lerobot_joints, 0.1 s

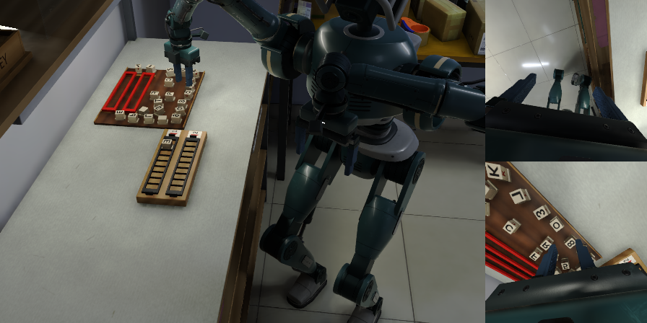R joints 140 15 101 123 54 48 61, 147 -542 917, 1 -1 -100, 1 100 -1, 36. L joints 122 35 -96 104 -61 96 -111, 398 121 1069, 0 0 -100, 0 -100 0, 110. Torso joints 319. Base. Camera 1226 565 1790, -61 -49 -62, -62 78 -1
{"right_j1.pos": 140.0, "right_j2.pos": 15.4, "right_j3.pos": 100.7, "right_j4.pos": 122.8, "right_j5.pos": 54.1, "right_j6.pos": 48.0, "right_j7.pos": 61.2, "right_grip.pos": 32, "left_j1.pos": 122.3, "left_j2.pos": 35.4, "left_j3.pos": -95.7, "left_j4.pos": 103.9, "left_j5.pos": -61.3, "left_j6.pos": 96.4, "left_j7.pos": -111.1, "left_grip.pos": 100, "t1.pos": 319.4, "forward.pos": 0.0, "left.pos": 0.0, "turn_left.pos": 0.0}

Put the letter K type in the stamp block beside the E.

{"right_j1.pos": 142.1, "right_j2.pos": 23.9, "right_j3.pos": 92.6, "right_j4.pos": 118.1, "right_j5.pos": 52.7, "right_j6.pos": 49.7, "right_j7.pos": 61.2, "right_grip.pos": 32, "left_j1.pos": 122.4, "left_j2.pos": 35.3, "left_j3.pos": -95.7, "left_j4.pos": 103.7, "left_j5.pos": -61.2, "left_j6.pos": 96.6, "left_j7.pos": -111.2, "left_grip.pos": 100, "t1.pos": 318.0, "forward.pos": 0.1, "left.pos": -0.2, "turn_left.pos": 0.0}
